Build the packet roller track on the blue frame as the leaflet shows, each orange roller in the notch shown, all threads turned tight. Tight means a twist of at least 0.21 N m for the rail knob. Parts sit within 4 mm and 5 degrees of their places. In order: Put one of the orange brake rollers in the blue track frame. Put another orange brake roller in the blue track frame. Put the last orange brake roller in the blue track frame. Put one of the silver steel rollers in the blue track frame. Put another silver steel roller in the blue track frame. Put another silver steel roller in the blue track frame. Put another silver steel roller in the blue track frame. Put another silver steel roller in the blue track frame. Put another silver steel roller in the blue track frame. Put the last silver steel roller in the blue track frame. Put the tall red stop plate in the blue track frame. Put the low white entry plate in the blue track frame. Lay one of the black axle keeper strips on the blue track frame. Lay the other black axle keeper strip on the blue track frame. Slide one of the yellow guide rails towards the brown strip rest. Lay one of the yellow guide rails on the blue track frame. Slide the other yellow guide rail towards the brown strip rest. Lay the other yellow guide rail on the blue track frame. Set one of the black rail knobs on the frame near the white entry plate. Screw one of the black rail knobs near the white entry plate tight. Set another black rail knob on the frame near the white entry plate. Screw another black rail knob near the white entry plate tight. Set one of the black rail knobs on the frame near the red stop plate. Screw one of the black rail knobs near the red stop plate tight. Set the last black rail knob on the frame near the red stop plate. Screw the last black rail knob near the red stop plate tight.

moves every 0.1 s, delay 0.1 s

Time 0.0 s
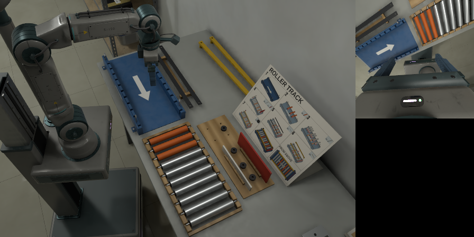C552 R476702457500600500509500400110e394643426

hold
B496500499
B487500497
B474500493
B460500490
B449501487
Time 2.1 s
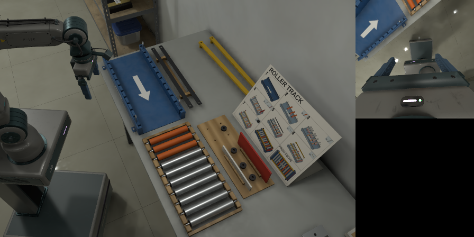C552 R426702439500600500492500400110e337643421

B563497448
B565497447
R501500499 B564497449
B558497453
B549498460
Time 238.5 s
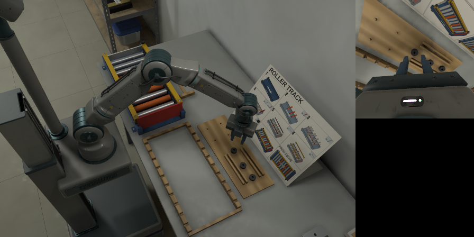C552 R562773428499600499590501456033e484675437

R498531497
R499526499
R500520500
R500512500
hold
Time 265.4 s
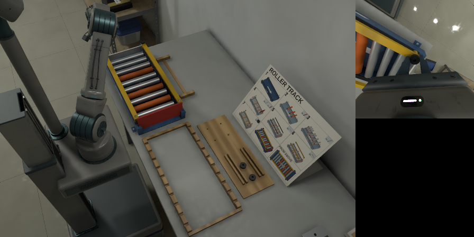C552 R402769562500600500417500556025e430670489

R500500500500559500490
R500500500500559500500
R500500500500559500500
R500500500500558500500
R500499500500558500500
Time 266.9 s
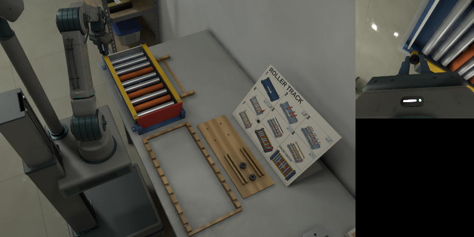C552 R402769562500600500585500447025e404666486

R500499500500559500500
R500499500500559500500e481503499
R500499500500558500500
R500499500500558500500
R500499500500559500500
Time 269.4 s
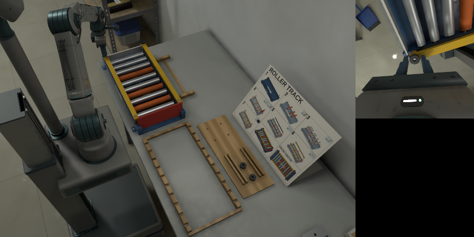C552 R402768562501600500529500404034e397666485

R500499500500444500500
R500500500500444500500
R500500500500443500500
R501500500500444500500
R501499500500444500500
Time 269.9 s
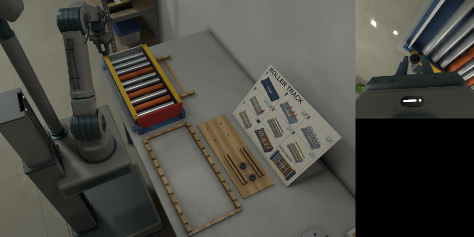C552 R402768562500600500596500472034e405665486

R500500499500444500500
R500500500500444500500
R500500500500444500500e512502502
R500500500500451500485
R499500499500488500500
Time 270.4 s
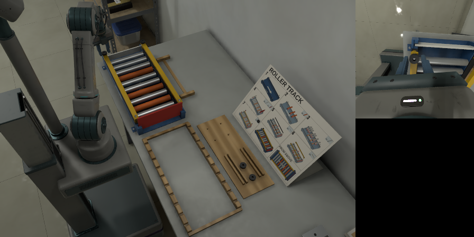C552 R402768562500600500571500570027e414666486

R500500499500528500500
R500500499500551500500
R500500499500557500500
R500500499499557500490
R500500500499556500500
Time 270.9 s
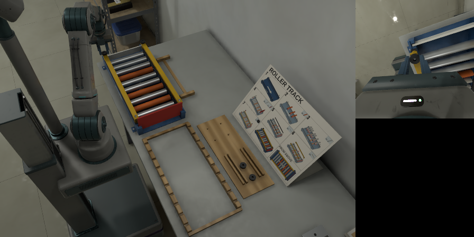C552 R402768562500600500599500513026e410665486

R500500500500556500500
R500500500500557500500
R500500500500557500500e481501498
R500500500500556500500
R500500500500556499500
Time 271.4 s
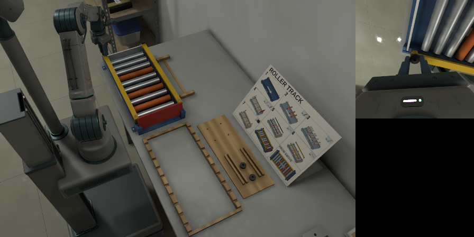C552 R402768562500600500557500418026e400666485

R501500499500556500500
R501500499500556500500
R501500499500556500500
R501500499500556500500
R500500499500554500500
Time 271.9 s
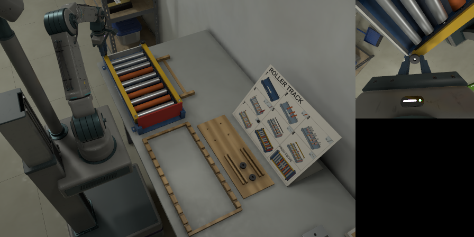C552 R402768562500600500472500404026e394667485

R500500500500487500500
hold
hold
R500499500500497500490
R500499500500499500490
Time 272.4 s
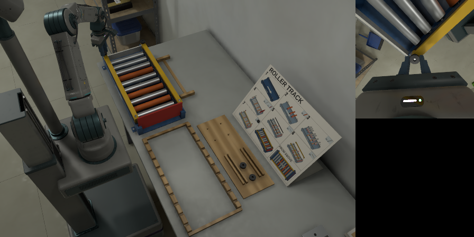C552 R402768562500600500473500404025e393667485

R500499500500502500500
R500499499500510499500
R500500499500520499500
R500500499500525499500
R500500499500523500500
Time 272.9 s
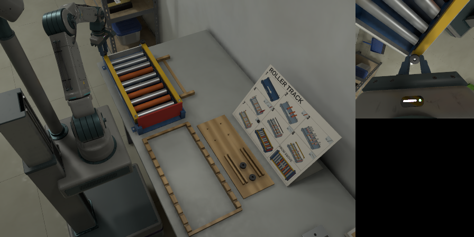C552 R402768562501600500457501410025e392668485

R500500499500515500500
hold
hold
R500499499500501500510
R500499499500501500507
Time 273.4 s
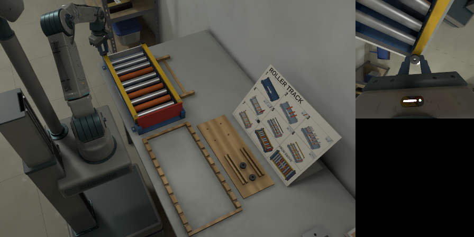C552 R402768562501600500443501418026e390668485

hold
R500495500
R501487500
R506482495500499500500
R513483488500498500500
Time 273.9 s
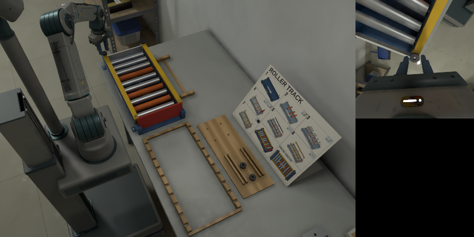C552 R403765562501600500443501418033e391667484

R524488479500496500500
R534492470500494500500
R541497464499493500500e517481478
R543499461499492500500e518483478
R543500461499492500500e520484478
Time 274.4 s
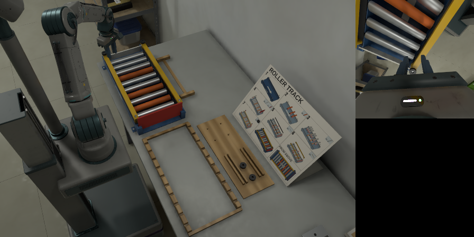C552 R418760549501600500450500413033e397659475

R545499460500492500500e521484477
R545499460500492500500
R544500460500492500500
R544500461500493500500
R544500461499493499500
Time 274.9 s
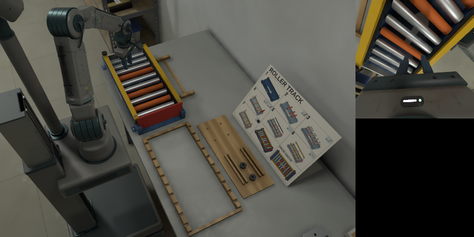C552 R440760528500600500463500407033e408651464

R544500460499492499500
R544500461500492500500
R545499460500493500500
R544500460499493500500
R544500461499492500500
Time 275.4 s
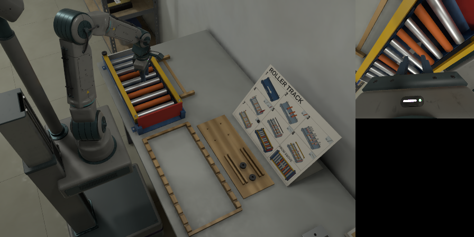C552 R462760508500600500476500403033e417648454

R544500461500492500500
R544500460500492499500
R544500460500493499500
R544500461499493500500
R545500461499492500500
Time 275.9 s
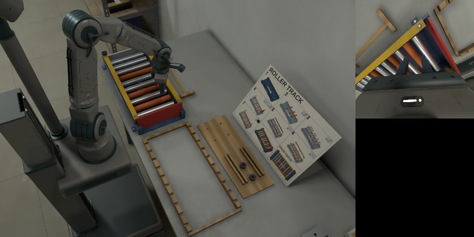C552 R485760488500600500489500401033e425647450

R544500461500492500500e518505505
R544500460500492499500
R544500461500492499500
R545500461500492500500
R544500461500493500500
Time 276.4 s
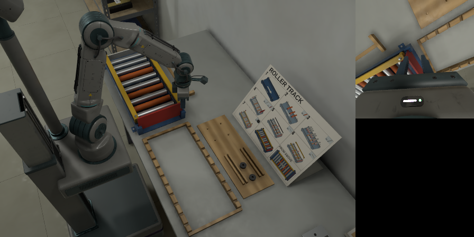C552 R507760467500600500504500400033e435649452

R544500460499493500500
R544500460499492499500
R544500461500492499500
R544500461500492500500
R544500460500492500500
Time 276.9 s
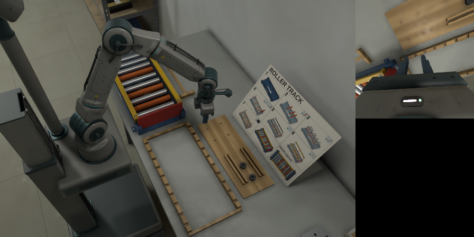C552 R531760445500600500519500402033e455657451

R544500460500492500500
R544500461500493499500e536520490
R544500461500493499500e536523488
R544500461500493499500e537525484
R544500460500492500500
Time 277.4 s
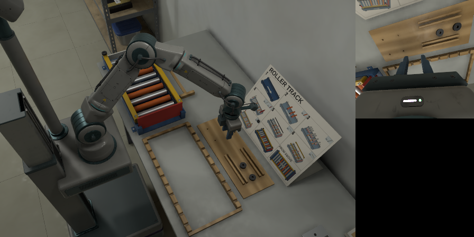C552 R552760427500600500530500405033e471665447

R543500461500492500500
R537505467500494499500
R529509473500495499500
R519513484
R510515492500498499500
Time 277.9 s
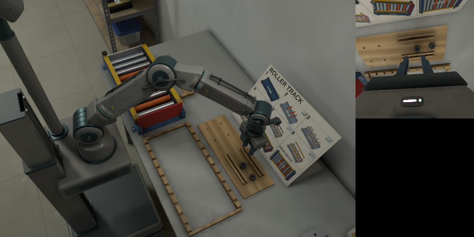C552 R571763409499600500541500409033e489681434

R503513497
R501507499
hold
R500501500
hold
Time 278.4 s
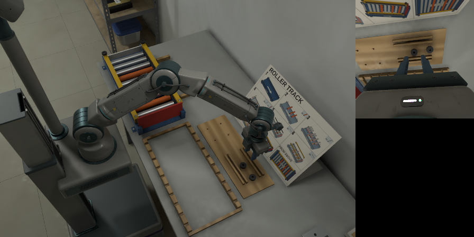C552 R572767409500600500542500409033e491683434

R500500500
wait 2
R497507499
R495516499
R493528499
R493534499
